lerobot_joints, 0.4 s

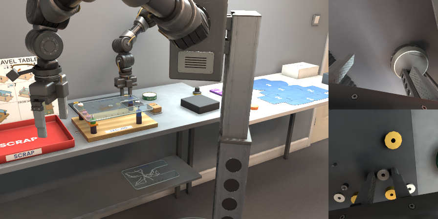R joints 84 49 -122 107 -56 -14 14, 428 -363 871, 0 0 -100, -76 -65 0, 31. L joints -31 120 17 118 -62 14 134, 396 494 1102, 0 0 -100, 0 -100 0, 110. Torso joints 845. Base. Camera -4 1234 1453, 13 -92 -36, -99 -15 2
{"right_j1.pos": 84.3, "right_j2.pos": 49.5, "right_j3.pos": -121.8, "right_j4.pos": 107.2, "right_j5.pos": -56.1, "right_j6.pos": -13.6, "right_j7.pos": 14.4, "right_grip.pos": 28, "left_j1.pos": -31.2, "left_j2.pos": 120.0, "left_j3.pos": 16.6, "left_j4.pos": 118.4, "left_j5.pos": -62.2, "left_j6.pos": 13.9, "left_j7.pos": 134.4, "left_grip.pos": 100, "t1.pos": 845.5, "forward.pos": 0.0, "left.pos": 0.0, "turn_left.pos": 0.0}

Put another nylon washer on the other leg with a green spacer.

{"right_j1.pos": 84.2, "right_j2.pos": 49.4, "right_j3.pos": -121.8, "right_j4.pos": 107.1, "right_j5.pos": -56.1, "right_j6.pos": -13.5, "right_j7.pos": 14.4, "right_grip.pos": 14, "left_j1.pos": -31.2, "left_j2.pos": 120.0, "left_j3.pos": 16.6, "left_j4.pos": 118.4, "left_j5.pos": -62.2, "left_j6.pos": 13.9, "left_j7.pos": 134.3, "left_grip.pos": 100, "t1.pos": 845.5, "forward.pos": -0.1, "left.pos": 0.0, "turn_left.pos": 0.0}
